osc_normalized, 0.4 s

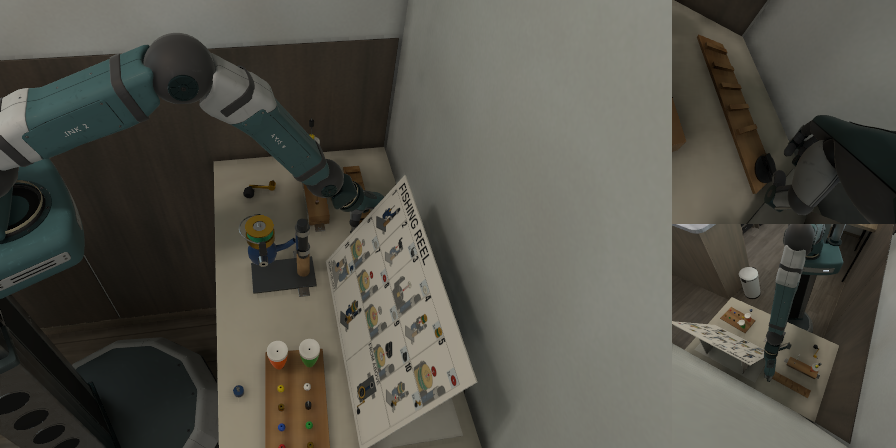R 685 -211 47, -1 -20 -98, 100 -6 0, 14, tips 17 26 106, 17 68 107, 6 43 75. Base. Camera 162 -751 973, 39 50 -77, 81 -58 4

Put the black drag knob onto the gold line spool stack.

[0.021, -0.023, -0.183, 0.033, -0.005, -0.046, 0.70, 0.000, 0.000, 0.000, 0.000, 0.000, 0.000, 0.000, 0.000, 0.000, 0.000, 0.000, 0.000]
